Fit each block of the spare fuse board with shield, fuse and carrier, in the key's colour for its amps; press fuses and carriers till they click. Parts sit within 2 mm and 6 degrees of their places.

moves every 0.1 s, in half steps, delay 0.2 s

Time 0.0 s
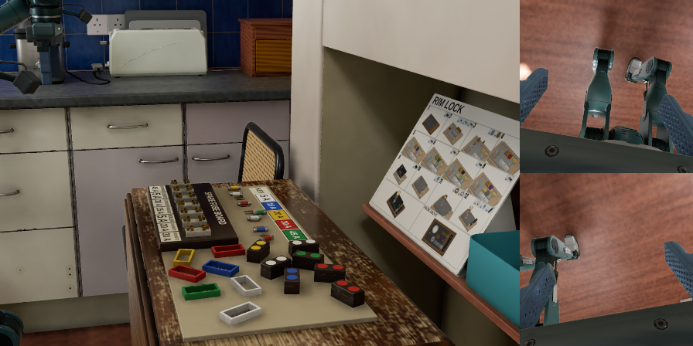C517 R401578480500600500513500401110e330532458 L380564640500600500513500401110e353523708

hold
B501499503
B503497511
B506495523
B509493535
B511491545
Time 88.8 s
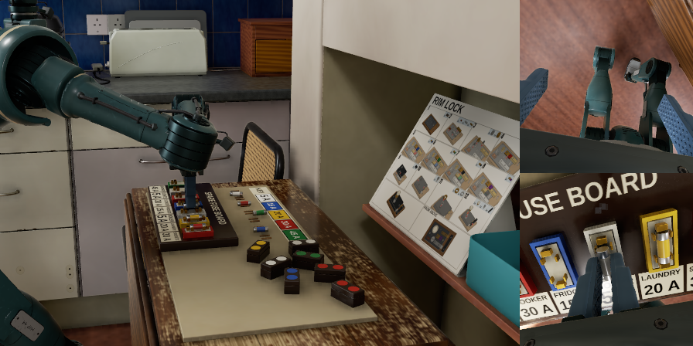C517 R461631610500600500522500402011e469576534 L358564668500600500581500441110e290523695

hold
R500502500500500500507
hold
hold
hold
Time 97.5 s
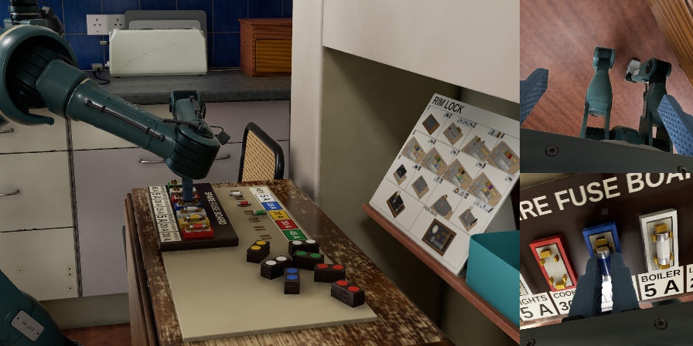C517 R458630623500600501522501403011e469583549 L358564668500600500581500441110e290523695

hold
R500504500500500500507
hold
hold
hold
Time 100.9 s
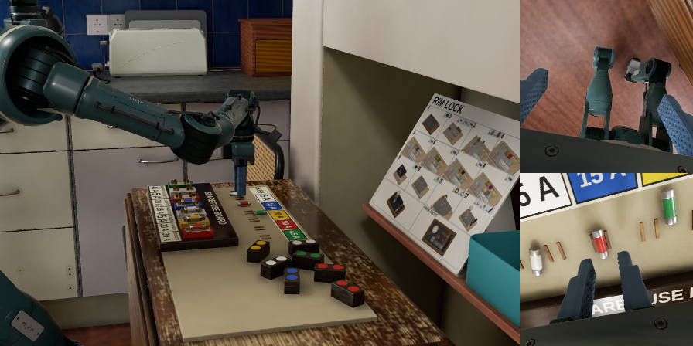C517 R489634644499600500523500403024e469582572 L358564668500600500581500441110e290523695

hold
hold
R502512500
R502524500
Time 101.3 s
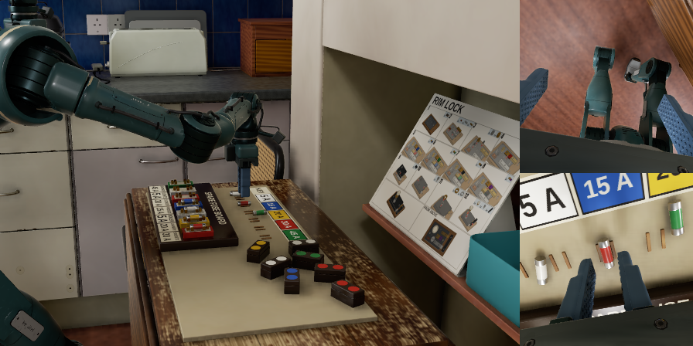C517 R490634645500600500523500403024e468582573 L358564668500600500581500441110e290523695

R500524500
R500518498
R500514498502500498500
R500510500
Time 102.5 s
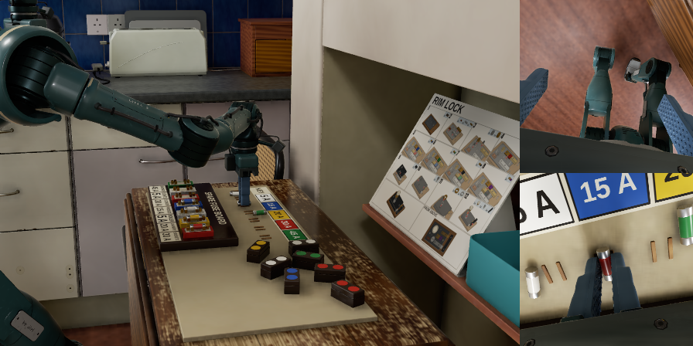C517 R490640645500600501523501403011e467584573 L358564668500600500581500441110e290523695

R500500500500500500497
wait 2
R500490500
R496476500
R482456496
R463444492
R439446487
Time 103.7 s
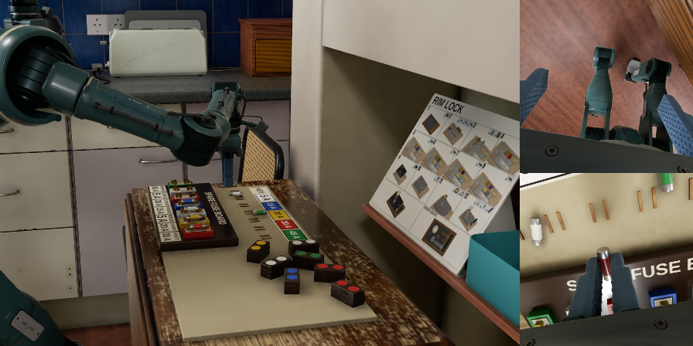C517 R475627641501600501523501403011e469582566 L358564668500600500581500441110e290523695

R424508481
R449508488
R472506495
R488504499
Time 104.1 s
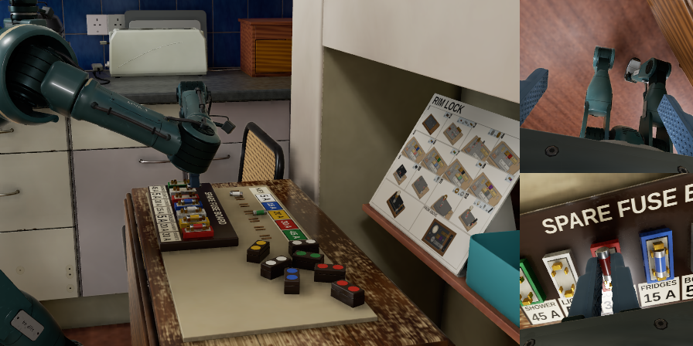C517 R458627637500600501522501403011e468586563 L358564668500600500581500441110e290523695

hold
hold
hold
R502504502
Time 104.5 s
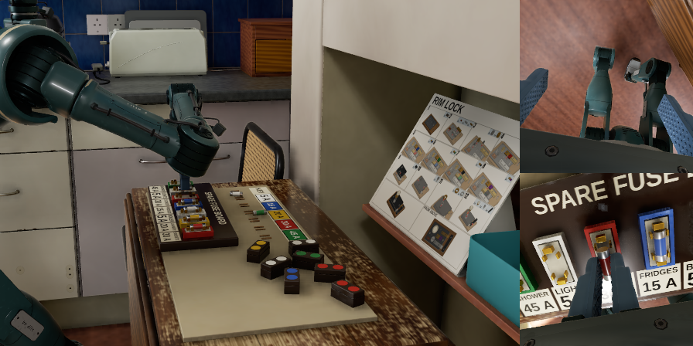C517 R455628637500600501522501403011e468586563 L358564668500600500581500441110e290523695

R502510502498500500500
R500516500
R500516500
hold
hold
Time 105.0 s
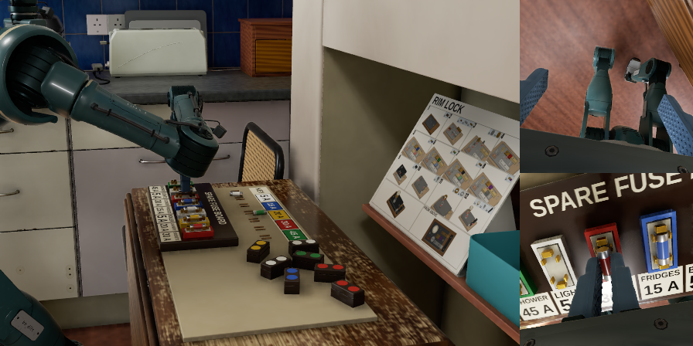C517 R455630637500600500522500403011e467587564 L358564668500600500581500441110e290523695

hold
R500504500500500500507
hold
hold
hold
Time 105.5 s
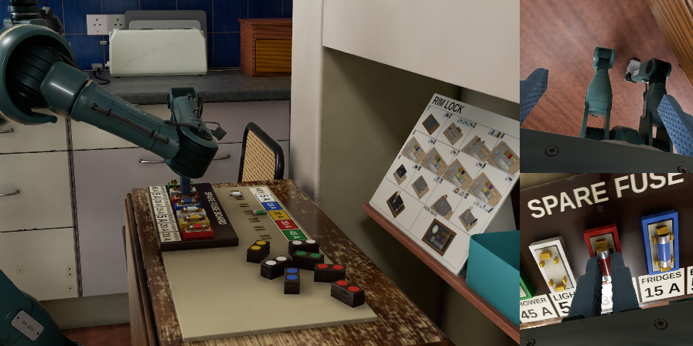C517 R455631637500600500523500403018e467587564 L358564668500600500581500441110e290523695

R500494500
R500484500
R500480500500500500483
hold
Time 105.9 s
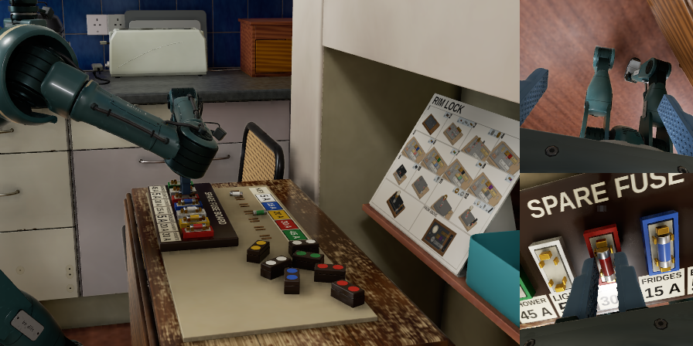C517 R455629637500600500522500403018e467587564 L358564668500600500581500441110e290523695

hold
R500500500
R500502500
R500506500
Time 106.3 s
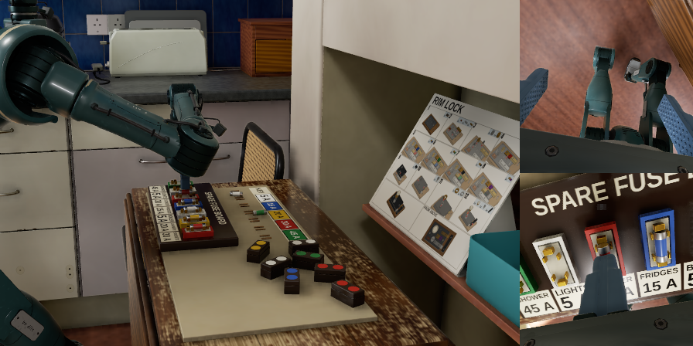C517 R455628637500600500522500403000e468586564 L358564668500600500581500441110e290523695

R500512500
R500516500
R500522500
R500530500
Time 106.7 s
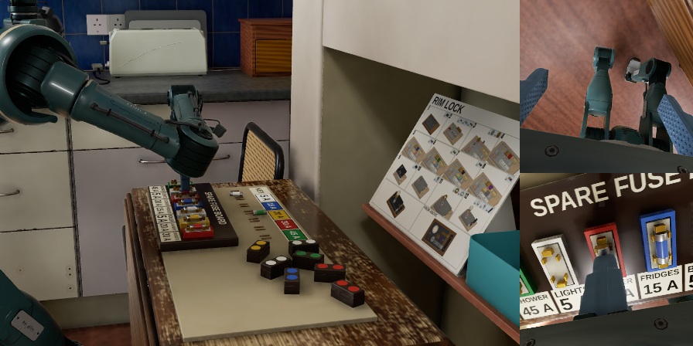C517 R455629637500600501522500403000e467586564 L358564667500600500581500441110e290523695

R500532500
hold
hold
R498516500
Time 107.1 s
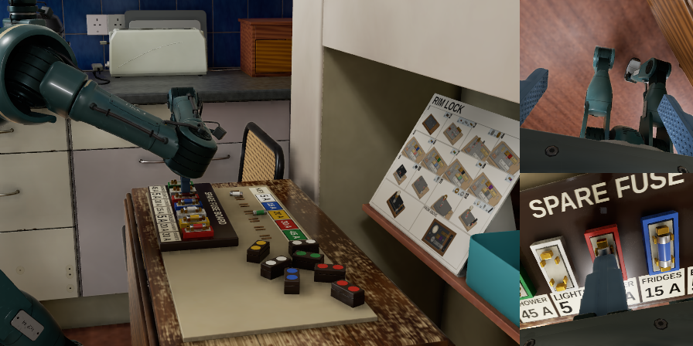C517 R456630637500600501523501403000e467587564 L358564667500600500581500441110e290523695

R500504500
R505490505500502502500
R513478514502504500524
R531478528502510500500
R547488544500516500500
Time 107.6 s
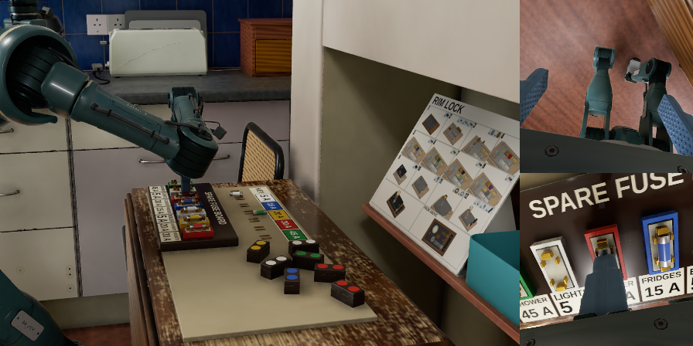C517 R456629638500600500522500402000e468586565 L358564668500600500581500441110e290523695

R562500556500520500500
R567506562500522500500
R571514565500522498500
R571522565500522498500
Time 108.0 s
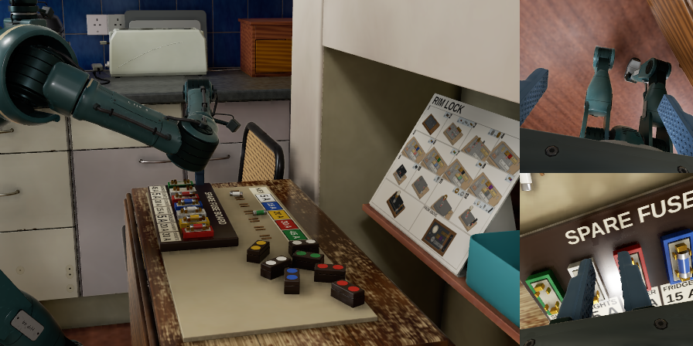C517 R467627648499600500510500400024e466584575 L358564668500600500581500441110e290523695

R564526558502520498500
R553526546502516498500
R535522530500510498500
R520514518500506498500
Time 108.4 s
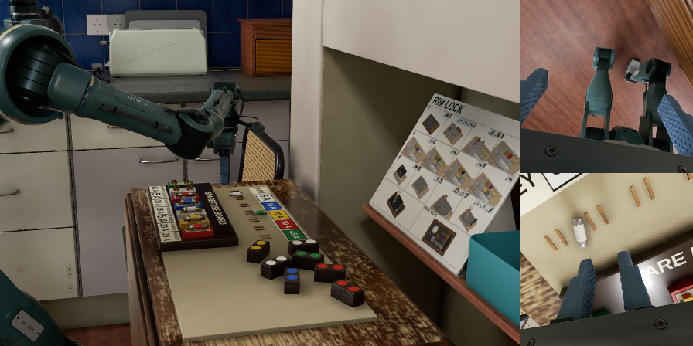C517 R481632660500600500494500400024e463582589 L358564668500600500581500441110e290523695

hold
R502502502
hold
hold
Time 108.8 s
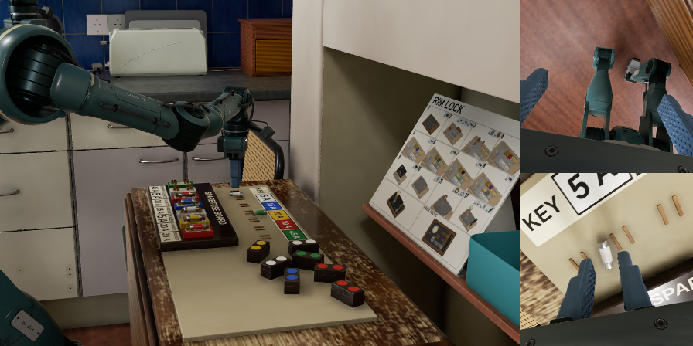C517 R485634664500600500491500400024e461581592 L358564668500600500581500441110e290523695

R500512500
R500522500
R500524500
R500518500e502500498
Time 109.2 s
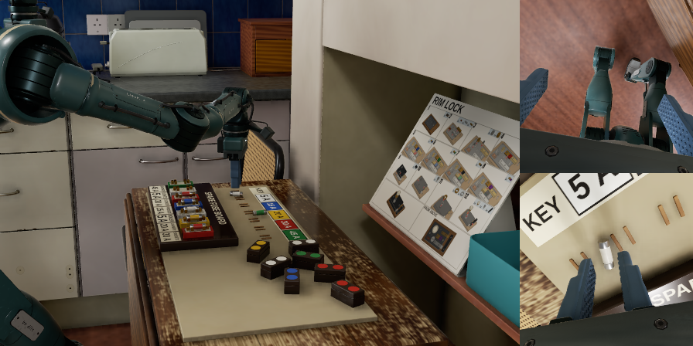C517 R485636664501600500491500400024e461582592 L358564668500600500581500441110e290523695

R500514500
R500510498
hold
R500502500
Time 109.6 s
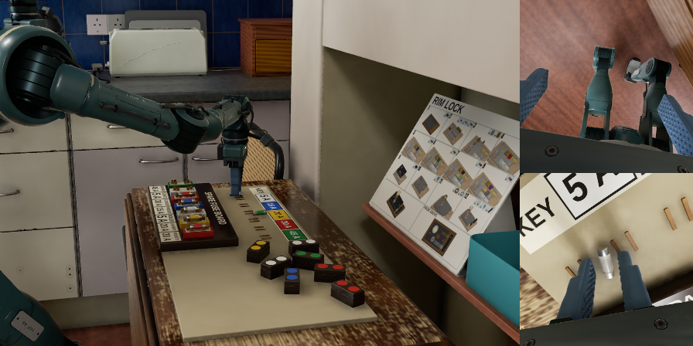C517 R485640664501600500491500400024e461582592 L358564668500600500581500441110e290523695

hold
R500500502502500500485
hold
hold
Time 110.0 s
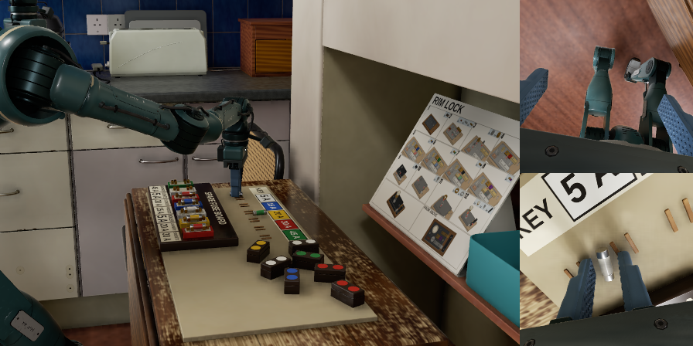C517 R485640664501600500491500400024e461582592 L358564668500600500581500441110e290523695

hold
hold
R500500498498500502497
hold
R500500500500500500500
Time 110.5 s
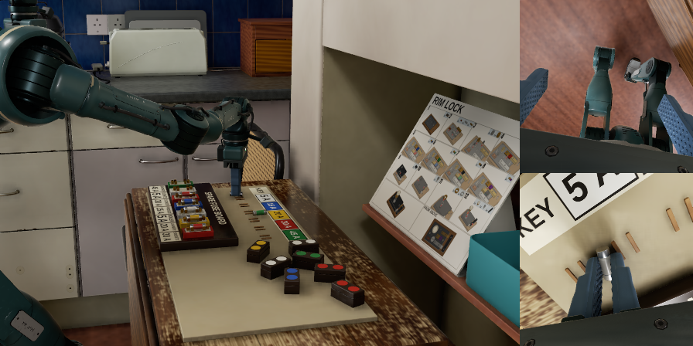C517 R485640664500600501491501400011e461582592 L358564668500600500581500441110e290523695

hold
hold
R500490500
R496476500
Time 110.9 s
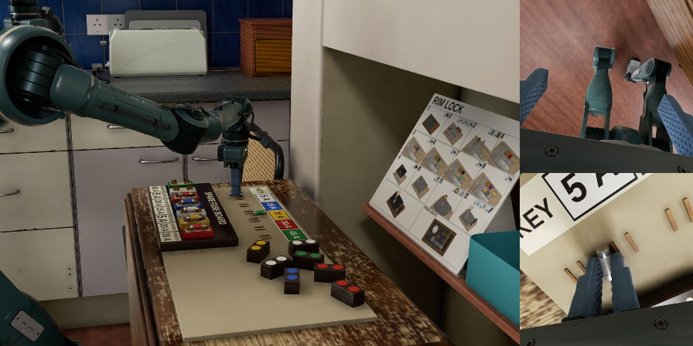C517 R485640664500600501491501400011e461582592 L358564668500600500581500441110e290523695

R485456494500496500500
R467444486500490500500
R442446477500484500500
R421462469500478500500
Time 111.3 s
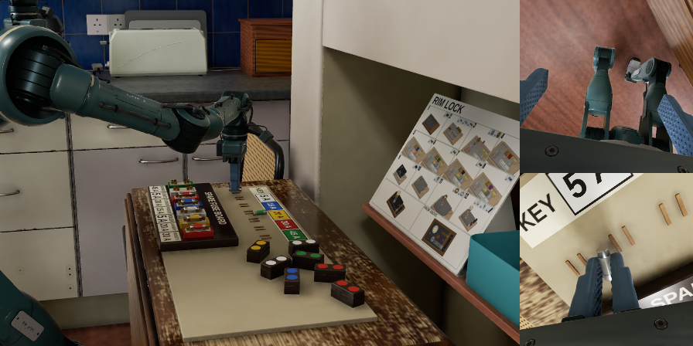C517 R482633663500600501493501400011e463581589 L358564668500600500581500441110e290523695

R409480465500474500500
R410496463498474502500
R417506466498476502500
R427510471498480502500
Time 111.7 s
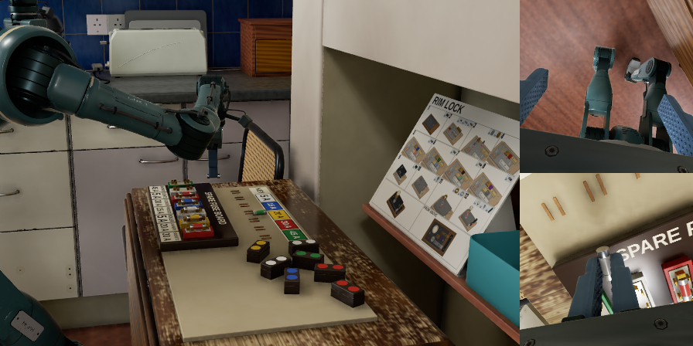C517 R466626656501600501509501400011e465585581 L358564668500600500581500441110e290523695

R452508482500486500500
R475506491500492500500
R490504497e502496498
hold
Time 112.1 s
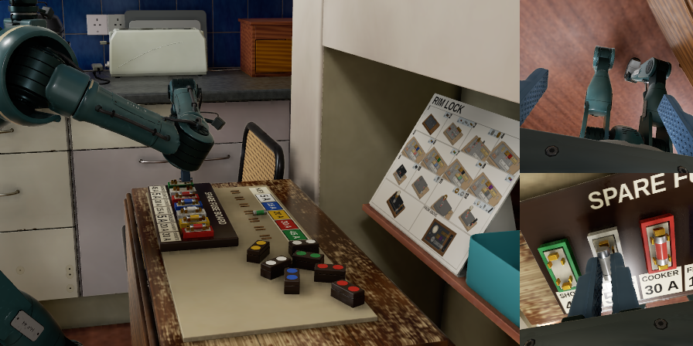C517 R453627651501600501522501402011e464588578 L358564668500600500581500441110e290523695

R500500500500500502500
hold
hold
R500504500
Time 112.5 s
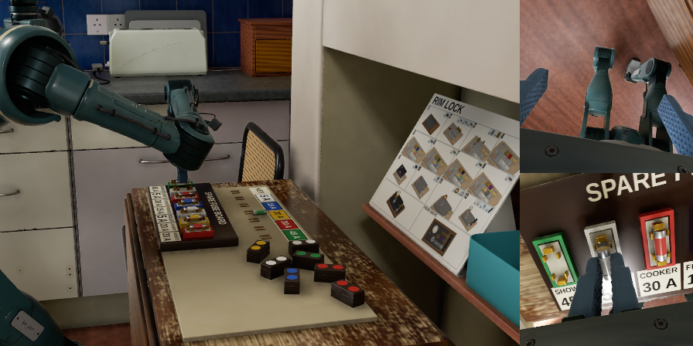C517 R452628651500600501523501403011e465587577 L358564668500600500581500441110e290523695

R500510500
R500514500
R500514500
R498510500
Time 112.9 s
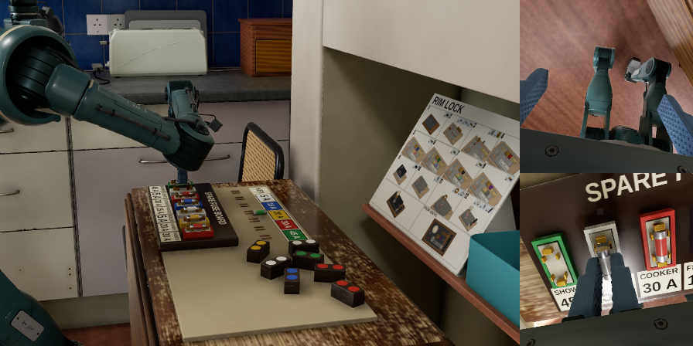C517 R452629651500600501523501403011e464587577 L358564668500600500581500441110e290523695

hold
hold
R500504500500500500507
hold
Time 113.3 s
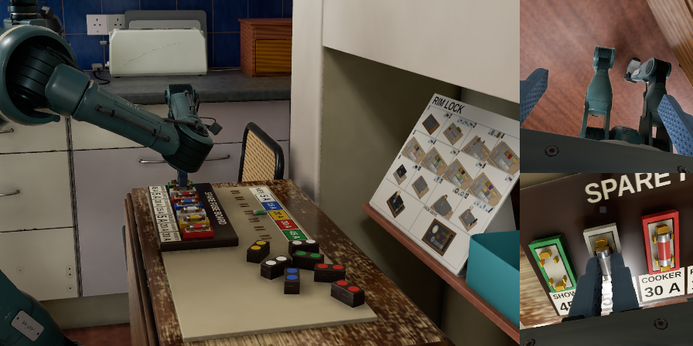C517 R452630651500600501522501403011e464588577 L358564668500600500581500441110e290523695

hold
hold
R500492500
R500482500
R500480500500500500483
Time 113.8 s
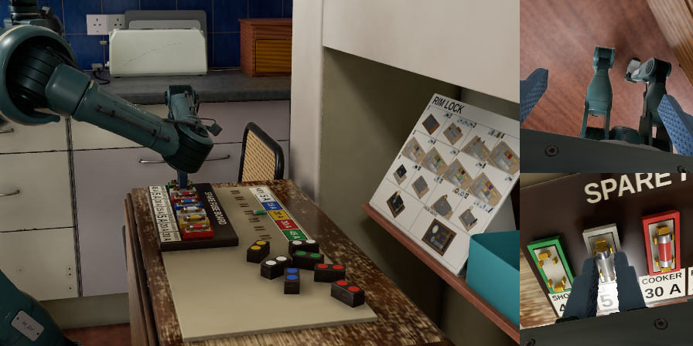C517 R452631651500600501523501403018e464588577 L358564668500600500581500441110e290523695

hold
hold
hold
hold
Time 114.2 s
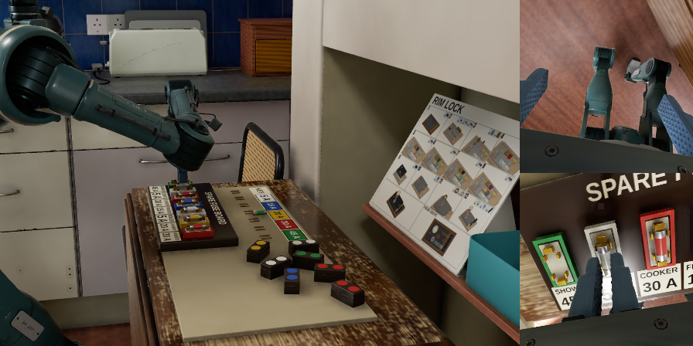C517 R452628651500600501522501403002e465587577 L358564668500600500581500441110e290523695

hold
R500502500
R500508500
R500514500
R500516500
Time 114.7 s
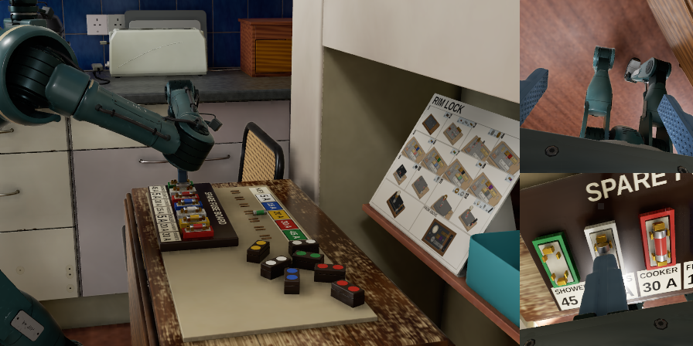C517 R452628651500600501523501403000e464587577 L358564668500600500581500441110e290523695

R500522500
R500530500
R500532500
hold
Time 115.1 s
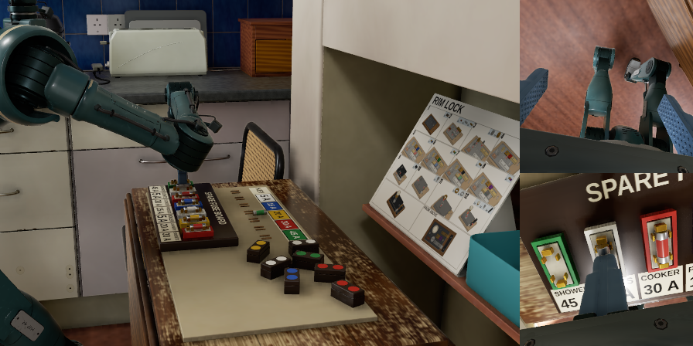C517 R452629651500600502523502403000e464588577 L358564667500600500581500441110e290523695

hold
hold
R500514500
R502504498
R509490495
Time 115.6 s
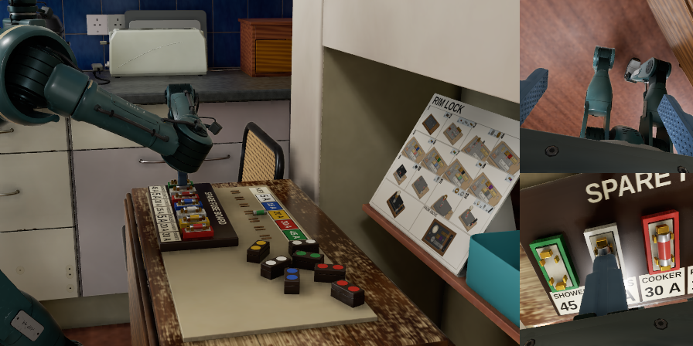C517 R452630651500600501523501403000e464588577 L358564667500600500581500441110e290523695

R521476490500500500524
R543478479500498500500
R564490469500496500500
R579498461500496500500
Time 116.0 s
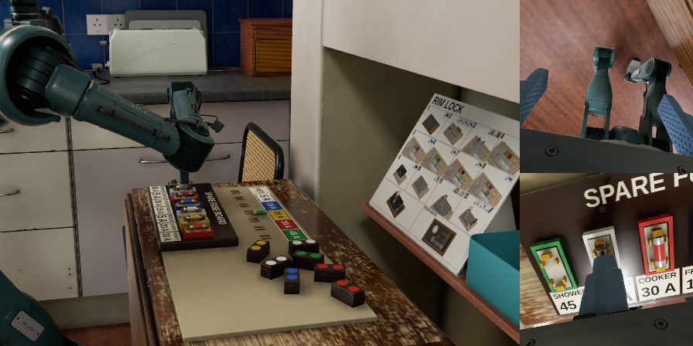C517 R455627650500600501523501403007e466586575 L358564668500600500581500441110e290523695

R585500458500494500500
R590502456500494500500
R592504456500496500500
R590514456500496500500e512480463
